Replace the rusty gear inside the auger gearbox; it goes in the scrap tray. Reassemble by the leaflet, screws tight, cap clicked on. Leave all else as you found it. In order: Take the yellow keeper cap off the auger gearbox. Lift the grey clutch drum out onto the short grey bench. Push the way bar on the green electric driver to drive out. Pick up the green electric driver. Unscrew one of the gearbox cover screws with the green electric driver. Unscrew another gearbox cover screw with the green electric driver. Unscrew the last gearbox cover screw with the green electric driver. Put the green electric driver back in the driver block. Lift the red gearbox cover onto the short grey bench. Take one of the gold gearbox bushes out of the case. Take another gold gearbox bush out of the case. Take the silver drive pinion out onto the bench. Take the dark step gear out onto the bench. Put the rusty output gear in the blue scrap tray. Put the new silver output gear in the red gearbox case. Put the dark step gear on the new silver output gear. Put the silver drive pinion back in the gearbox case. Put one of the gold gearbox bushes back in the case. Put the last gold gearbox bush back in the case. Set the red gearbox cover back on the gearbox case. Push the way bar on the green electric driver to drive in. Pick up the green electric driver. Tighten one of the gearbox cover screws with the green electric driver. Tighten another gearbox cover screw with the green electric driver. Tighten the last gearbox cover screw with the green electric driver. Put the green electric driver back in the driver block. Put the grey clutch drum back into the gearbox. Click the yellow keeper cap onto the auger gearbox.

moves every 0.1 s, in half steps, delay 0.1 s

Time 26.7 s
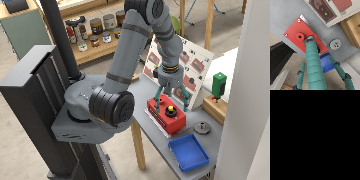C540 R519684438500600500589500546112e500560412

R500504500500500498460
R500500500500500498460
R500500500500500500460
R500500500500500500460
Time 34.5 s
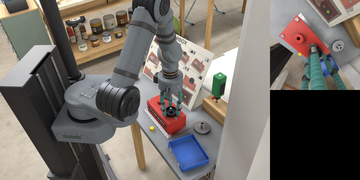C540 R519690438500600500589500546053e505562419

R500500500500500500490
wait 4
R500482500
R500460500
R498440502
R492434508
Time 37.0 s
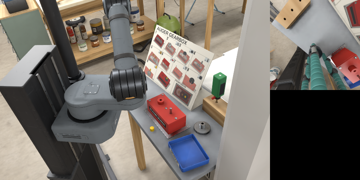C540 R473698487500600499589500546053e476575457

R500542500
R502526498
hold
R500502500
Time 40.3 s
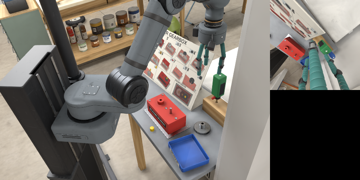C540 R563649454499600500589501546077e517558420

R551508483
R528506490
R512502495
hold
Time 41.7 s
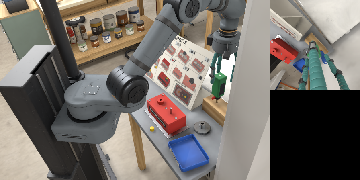C540 R574661452499600500589501546077e528567423

R498590498
R500578500
R500560500
R500532502
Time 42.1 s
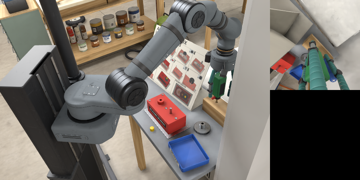C540 R574681452499600499589501546077e533577424

hold
hold
hold
hold
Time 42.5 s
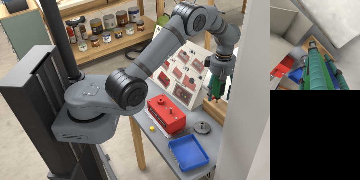C540 R574685452500600500589500546077e533579425

R502500500500498500477
hold
R502500500
R502500502
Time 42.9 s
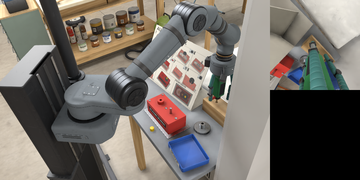C540 R574685452500600500588500547073e533579425

hold
hold
hold
hold
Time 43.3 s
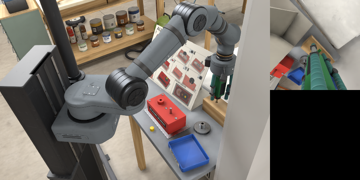C540 R574685452500600500588500547054e534579425

hold
hold
R502500498500486500500
R502500496500472500500
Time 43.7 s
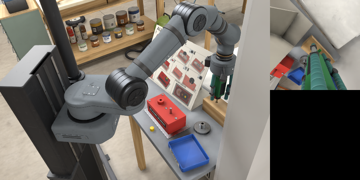C540 R574685452500600500588500548054e534579425

R500500496500466500500
R500500496500468500500
R500500498500480500500
hold
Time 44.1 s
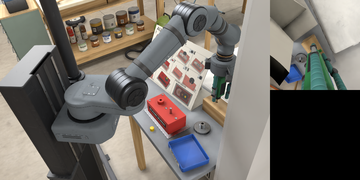C540 R574685452500600500574500567054e534579425

hold
R500498500500500500460
R500496500500500500460
R500498500500500500460
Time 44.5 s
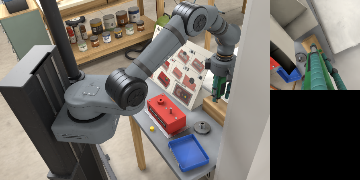C540 R574685452500600500573500568051e534579424

R502500502500500500460
R502500502500500500490
R502500502502500500490
R502500500502500500490
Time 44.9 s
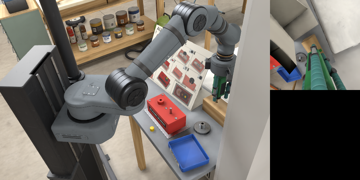C540 R574684451500600500574501568047e534579425

hold
hold
R500500502
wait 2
R502476502
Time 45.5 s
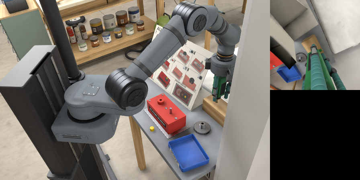C540 R574684451499600500574500568047e534579424

R502452502
R500428500500500498500
R498418498
R498426500
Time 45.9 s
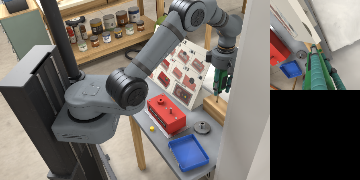C540 R575673452501600501573499568047e531574423

R500444500
R500466500
R500484500
R500494500
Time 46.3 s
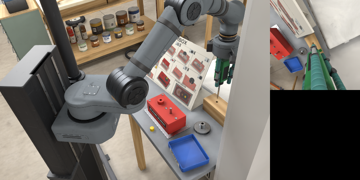C540 R574663452500600500573500568047e528568422

hold
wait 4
R498498500
hold
hold
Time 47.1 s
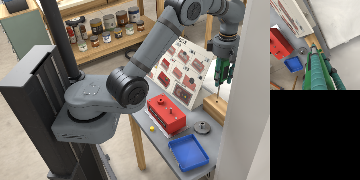C540 R574663452500600500573500568047e528568422

hold
R475494489
R449492477
R424486466
R410484461
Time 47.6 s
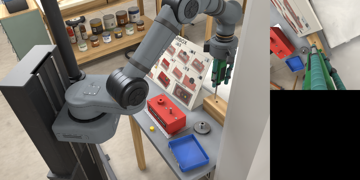C540 R569663449501600500573500568047e524564419

R406486461
R408486461
R406486459
R406486459500500502500
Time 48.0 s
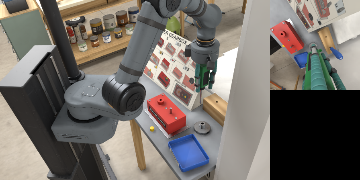C540 R550660441501600501573499568047e510554409

R406490459
R412496463
R434508472
R461516484
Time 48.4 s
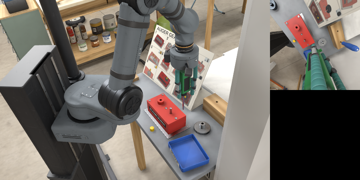C540 R530658432502600501573498568047e496547400

R482514493
R492506496
hold
hold
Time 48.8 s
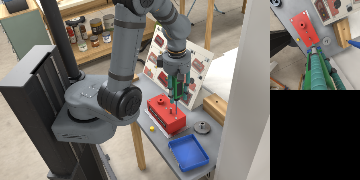C540 R524661430501600501574499568047e494547399

hold
hold
hold
hold
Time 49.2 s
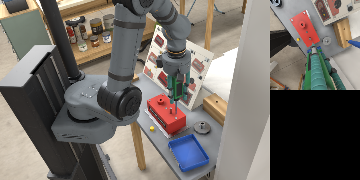C540 R524661429501600501574499568047e494547399

R498508502
R498516502
R500520502
R500516500
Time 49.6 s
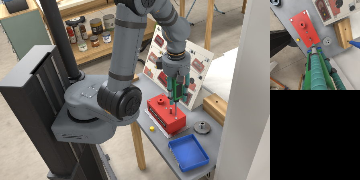C540 R524663430501600500573499568047e495547400

R500514500
R500512500500500498500
R500508500
R500506500
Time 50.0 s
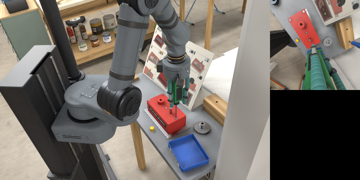C540 R524667430501600500574499568047e497549402

R500504500
hold
hold
hold
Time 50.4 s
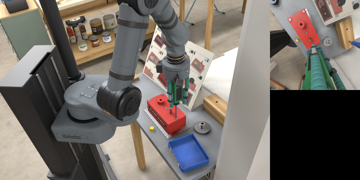C540 R524667430501600500574499568047e497549402

hold
R500508500
R500510500
hold
